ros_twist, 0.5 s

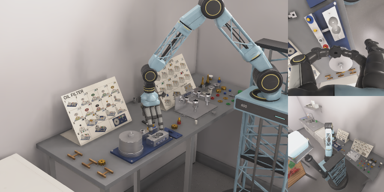R 502 -450 164, -1 0 -100, 43 90 0, 32, tips 0 -29 157, 30 95 176, 0 26 160, -30 94 176. Base. Camera 2008 852 1209, -68 -61 -41, -67 74 1

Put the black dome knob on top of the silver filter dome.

twist: {linear: {x: 0.206, y: -0.035, z: 0.015}, angular: {x: 0.00, y: 0.00, z: 0.19}}
gripper: {position: 0.018}
thumb: {thumb_x: 0.000, thumb_y: 0.000, thumb_z: 0.000}
index: {index_x: 0.000, index_y: 0.000, index_z: 0.000}
middle: {middle_x: 0.000, middle_y: 0.000, middle_z: 0.000}
ring: {ring_x: 0.000, ring_y: 0.000, ring_z: 0.000}
cmd_vel: {linear: {x: 0.000, y: 0.000}, angular: {z: 0.000}}
